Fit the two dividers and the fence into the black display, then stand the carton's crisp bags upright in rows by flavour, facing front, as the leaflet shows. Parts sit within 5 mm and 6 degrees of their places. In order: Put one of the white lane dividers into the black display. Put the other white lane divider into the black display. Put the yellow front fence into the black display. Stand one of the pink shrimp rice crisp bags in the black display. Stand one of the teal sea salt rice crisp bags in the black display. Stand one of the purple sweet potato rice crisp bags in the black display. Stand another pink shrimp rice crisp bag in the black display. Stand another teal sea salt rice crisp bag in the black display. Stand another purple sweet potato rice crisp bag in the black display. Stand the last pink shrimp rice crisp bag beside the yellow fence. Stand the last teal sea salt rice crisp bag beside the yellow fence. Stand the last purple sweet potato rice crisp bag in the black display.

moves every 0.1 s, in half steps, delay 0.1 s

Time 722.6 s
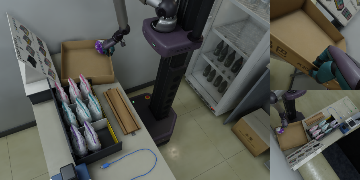C550 R471753534499600506403500477000t516529624i520542623m505542623r488546622l472549610e480616547

hold
Rt501530488i498483490
hold
hold
hold
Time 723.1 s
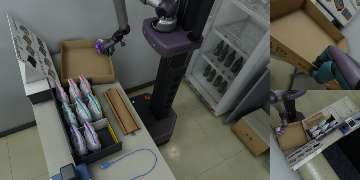C550 R471753534499600506403500477000t516529624i520542623m505542623r488546622l472549610e480616547

hold
hold
hold
Rm501489492
hold
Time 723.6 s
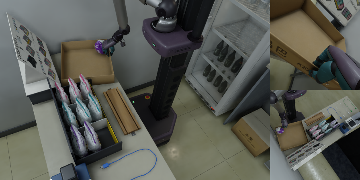C550 R471753534499600506403500477000t516529624i520542623m505542623r488546622l472549610e480616547

hold
hold
hold
hold
hold
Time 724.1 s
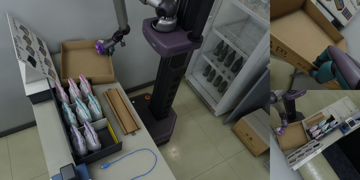C550 R471753534499600506403500477000t516529624i520542623m505542623r488546622l472549610e480616547

hold
hold
hold
hold
hold
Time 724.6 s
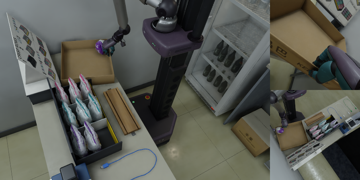C550 R471753534499600506403500477000t516529624i520542623m505542622r488546622l472549610e480616547

hold
hold
hold
hold
hold
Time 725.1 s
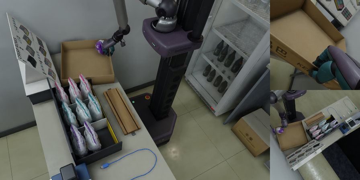C550 R471753534499600506403500477000t516529624i520542622m505542623r488546622l472549610e480616547

hold
hold
hold
hold
hold
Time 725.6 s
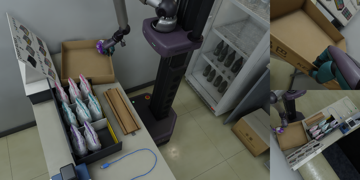C550 R472753534499600506403500477000t516529624i520542622m505542622r488546622l472549610e480616547

hold
hold
hold
hold
hold
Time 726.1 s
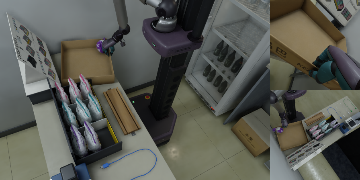C550 R471753534499600507403500477000t516529624i520542622m505542622r488546622l472549610e480616547

hold
Rt502530489i498483490m501489492
hold
hold
hold
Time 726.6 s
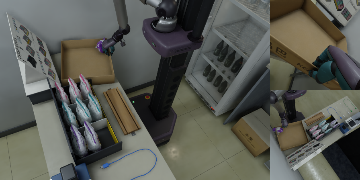C550 R471753534499600507403500477000t516528624i520541622m505541622r488546622l472549610e480615547

hold
hold
hold
hold
hold
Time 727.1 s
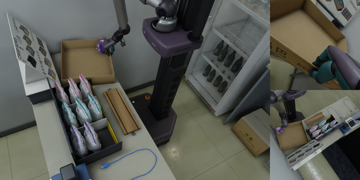C550 R471753534499600506403500477000t516528624i520541622m505541622r488546622l472549610e480616547

hold
hold
hold
hold
hold
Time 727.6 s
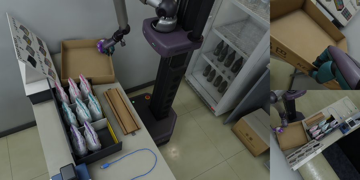C550 R471753534499600507403500477000t516528624i520541622m505541622r488546622l472549610e480615547

hold
hold
hold
hold
hold
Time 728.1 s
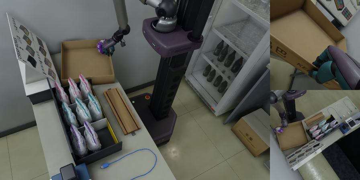C550 R471753534499600506403500477000t516528624i520541622m505541622r488546622l472549610e480616547

hold
hold
hold
hold
hold
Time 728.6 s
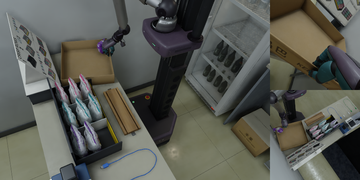C550 R471753534499600506403500477000t516528624i520541622m505541622r488546622l472549610e480616547

hold
hold
hold
hold
hold
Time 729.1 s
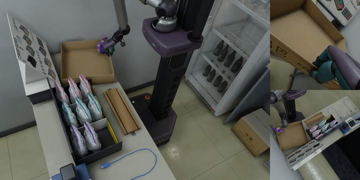C550 R471753534499600506403500477000t516528624i520541622m505541622r488546622l472549610e480616547

hold
hold
hold
hold
hold
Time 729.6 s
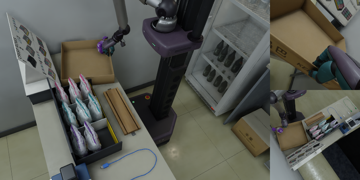C550 R471753534499600506403500477000t516528624i520541622m505541622r488546622l472549610e480616547

hold
hold
hold
hold
hold
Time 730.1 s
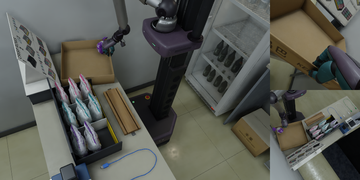C550 R471753534499600506403500477000t516528624i520541622m505541622r488546622l472549610e480616547

hold
hold
hold
hold
hold
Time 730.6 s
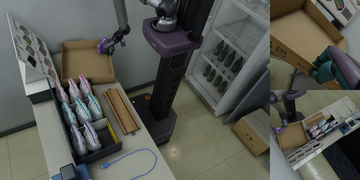C550 R471753534499600506403500477000t516528624i520541622m505541622r488546622l472549610e480616547

hold
hold
hold
hold
Ri498482489m501489491
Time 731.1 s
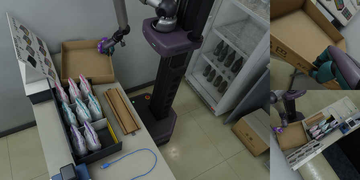C550 R471753534499600506403500477000t516528624i520541622m505541622r488546622l472549610e480616547

hold
hold
hold
hold
hold
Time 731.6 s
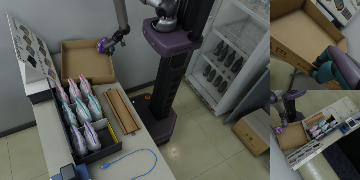C550 R471753534499600506403500477000t516528624i520541622m505541622r488546622l472549610e480616547

hold
hold
hold
hold
hold
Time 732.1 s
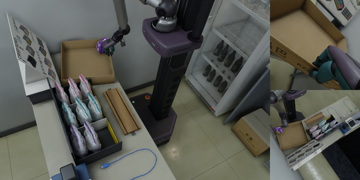C550 R471753534499600506403500477000t516528624i520541622m505541622r488546622l472549610e480616547

hold
hold
hold
hold
hold
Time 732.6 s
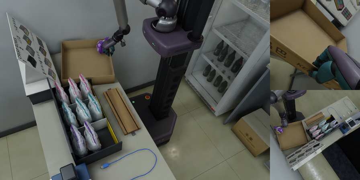C550 R471753534499600506403500477000t516528624i520541622m505541621r488546622l472549610e480616547

hold
hold
hold
hold
hold
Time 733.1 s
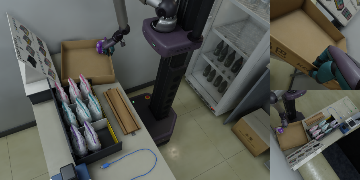C550 R471753534499600506403500477000t516528624i520541622m505541622r488546622l472549610e480616547

hold
hold
hold
hold
hold
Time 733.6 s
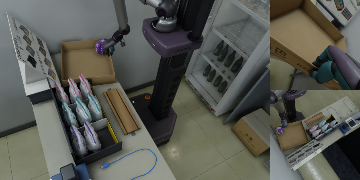C550 R471753534499600506403500477000t516528624i520541622m505541622r488546622l472549610e480616547

hold
hold
Rt504531488m501490493
hold
hold
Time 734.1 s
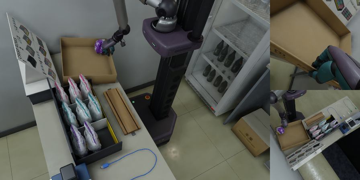C550 R471753534499600506403500477000t516528624i520540622m505541621r488546622l472549610e480616547

hold
hold
hold
hold
hold
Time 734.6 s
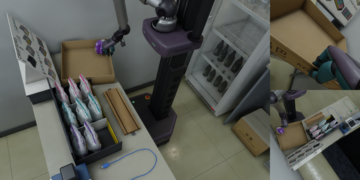C550 R471753534499600507403500477000t516528624i520541622m505541621r488546622l472549610e480616547

hold
hold
hold
hold
hold
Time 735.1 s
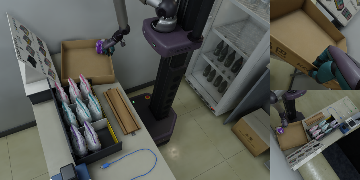C550 R471753534499600507403500477000t516528624i520541622m505541621r488546622l472549610e480616547

hold
hold
hold
hold
hold
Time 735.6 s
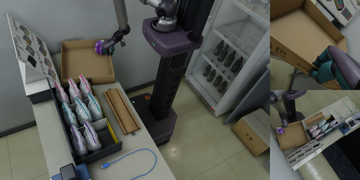C550 R471753534499600507403500477000t516528624i520541622m505541621r488546622l472549610e480616547

hold
hold
hold
hold
hold
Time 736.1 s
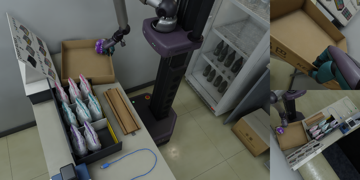C550 R471753534499600507403500477000t516528624i520540622m505541621r488546622l472549610e480616547

hold
hold
hold
hold
hold
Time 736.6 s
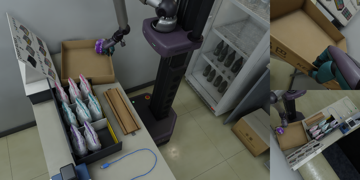C550 R471753534499600507403500477000t516528624i520540622m505541621r488546622l472549610e480616547

hold
hold
hold
hold
hold
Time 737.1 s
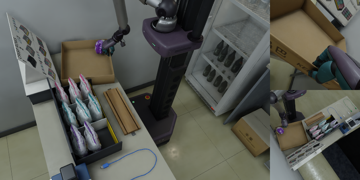C550 R471753534499600506403500477000t516528624i520541622m505541621r488546622l472549610e480616547

hold
hold
Rt502531488i498482489m501491494
hold
hold
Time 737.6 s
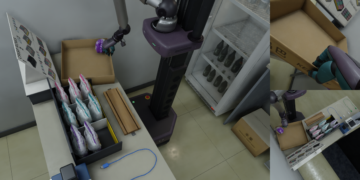C550 R472752534499600507403500477000t516528624i520540622m505540621r488546622l472549610e480615547

hold
hold
hold
hold
hold
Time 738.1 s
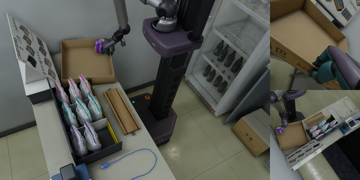C550 R472752534499600507403500477000t516527624i520540622m505540621r488546622l472549610e480615547

hold
hold
Rt502533487m501493495
hold
hold
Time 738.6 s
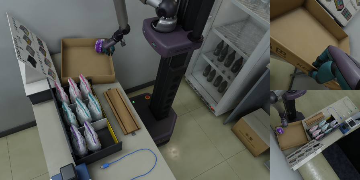C550 R471752534499600507403500477000t516527624i520540622m505540621r488546622l472549610e480615547

hold
hold
hold
hold
hold
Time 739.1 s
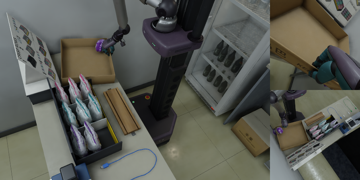C550 R471753534499600507403500477000t516528624i520540622m505540621r488546622l472549610e480615547

Rt502529490i498484490m501493495
Rt501513497i499492496m500497498
Rt500499500i500501500m500501500
Rt500498500i500503501m500502500r500503500l500503500
Rt500497499i500507502m499504500r500505500l499505500
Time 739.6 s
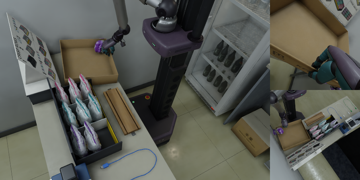C550 R471753534498600507403500477000t515525625i520540621m505541621r488547622l472549610e480616547

Rt500495499i501522504m499516502r500516500l500517500
Rt500497500i501526503m499513502r500514500l500514500
Rt500501500i501519502m499515503
Rt500506500i500508500m500509502r500505500l501504500
R508496489t500509500m500507502
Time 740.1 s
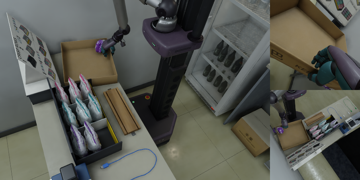C550 R471753534499600507403500477025t515521624i521564625m504558624r488562622l472565609e480616547

R515490476t500509500i500499500
R521486465t500505500
R522484459
R522486459
R521486463
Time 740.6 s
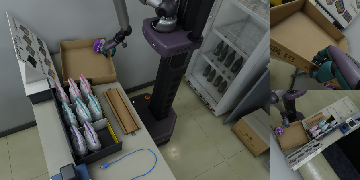C550 R474751528498600507403500477018t515530624i521563625m504563625r488564622l473566610e479615544

R517490473
hold
hold
Rt500502500i500497500m500498500r500497500l500496499
Rt500504500i500495500m500495500r500495500l500494499
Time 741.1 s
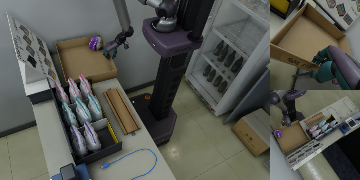C550 R476749524498600507403500477018t515530624i521563625m504563625r488564622l473566610e477615542

Rt500504500i500495500m500495500r500495500l500494500
Rt500504500i500494500m500495500r500495500l500495500
Rt500504500i500494500m500495500r500495500l500501500
Rt500504500i500494500m500495500r500495500
Rt500499500i500495500m500495500r500494500
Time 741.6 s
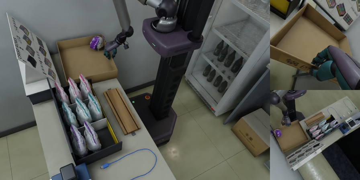C550 R477750524499600507403500477005t515535625i521555626m504556626r488557622l472560609e478615542

Rt500502499i500498499m500500499r500499499l500501500
Rt500509497i500496498m500499499r500497499
Rt501517495i500494497m500498498r500497498
Rt501518494i499493497r500497499
Ri499492497m500496498r501496498
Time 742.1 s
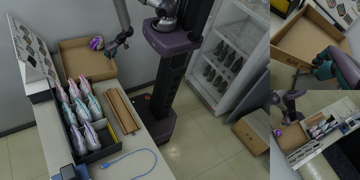C550 R477749524499600507403500477001t515537624i521551625m504554625r487555622l472562609e478615542

Rm501495498
hold
hold
Rm500496498r500497499
hold
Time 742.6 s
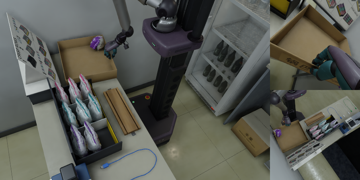C550 R477749524499600507403500477000t515537624i521551625m505553625r488555622l472562609e478615542

R500500498
hold
hold
hold
hold
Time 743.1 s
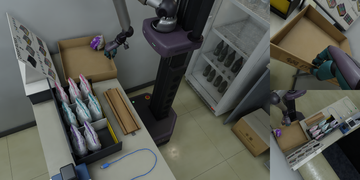C550 R477750524499600506403500477000t515537624i521550625m504553625r487555622l472562609e477615542

hold
R502498498
hold
hold
R502500500
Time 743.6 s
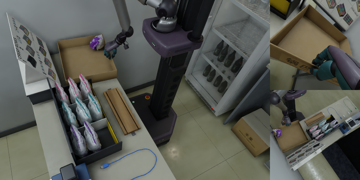C550 R476749524498600507403500477000t515537624i521551625m504553625r487555622l472562609e477615541

hold
hold
hold
hold
hold
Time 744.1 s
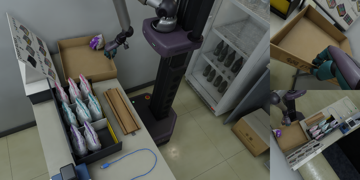C550 R477749524499600507403500477000t515537624i521550625m504553625r487555622l472562609e477615541

hold
hold
hold
hold
hold
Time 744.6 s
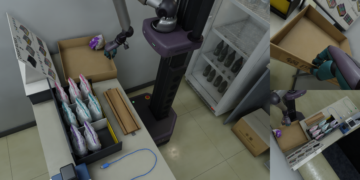C550 R477750524499600506403500477000t515537624i521550625m504553625r487555622l472562609e477615541

hold
hold
hold
Rt503516494r501496498
hold
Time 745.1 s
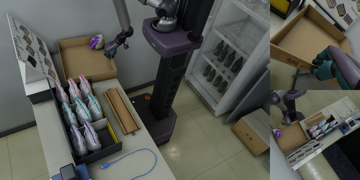C550 R476749524498600506403500477000t515537624i521550625m504553625r487555622l472562609e477615541

hold
hold
hold
hold
hold
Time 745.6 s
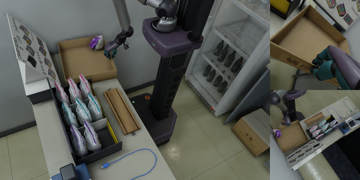C550 R477750524499600506403500477000t516537624i521550625m504553625r488555622l472562609e477615541

hold
hold
hold
Rm500497499r500498499
hold
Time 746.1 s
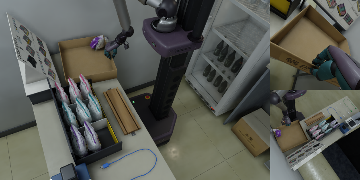C550 R477749524499600506403500477000t516536624i521550625m504552624r488554621l472562609e477615542

hold
hold
hold
hold
hold
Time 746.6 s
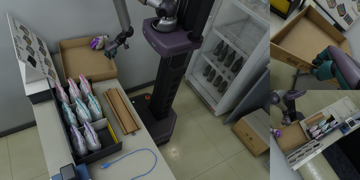C550 R477749524499600506403500477000t516537624i521550625m504553625r488554621l472562609e477615541

hold
hold
hold
hold
hold
